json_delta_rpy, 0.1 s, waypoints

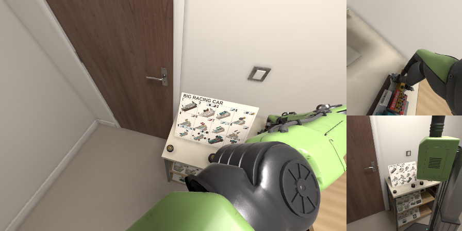R 86 -777 90, -14 -8 -99, 58 -81 -2, 0, tips 15 36 124, 17 53 124, 6 43 74, -10 40 66. Base. Head -38 52. Camera 109 -45 771, 49 -38 -79, -61 -79 0

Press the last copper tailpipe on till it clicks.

{"arm": {"position": {"x": -1.6, "y": 1.2, "z": 0.0}, "rotation": {"roll": 0.6, "pitch": 0.0, "yaw": -0.1}, "grip": 0.02, "thumb": {"thumb_x": 0.4, "thumb_y": 0.3, "thumb_z": 0.0}, "index": {"index_x": -1.1, "index_y": 9.5, "index_z": 2.1}, "middle": {"middle_x": -0.1, "middle_y": 0.0, "middle_z": 0.2}, "ring": {"ring_x": 0.0, "ring_y": 0.1, "ring_z": -0.6}}, "head": {"pan": 0.3, "tilt": 0.0}}
